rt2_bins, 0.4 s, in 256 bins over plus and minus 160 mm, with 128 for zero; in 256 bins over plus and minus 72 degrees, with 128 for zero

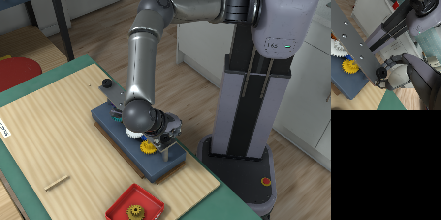R 457 -306 1013, 0 0 -100, -81 58 0, 36, tips 13 15 104, 20 63 105, 5 64 106, -9 34 55. Base. Camera 1011 -240 1730, -67 -8 -74, -13 99 1

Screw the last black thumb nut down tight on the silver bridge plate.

0 128 128 128 128 128 130 142 128 128 128 128 128 128 128 128 128 128 128 128 128 128 128
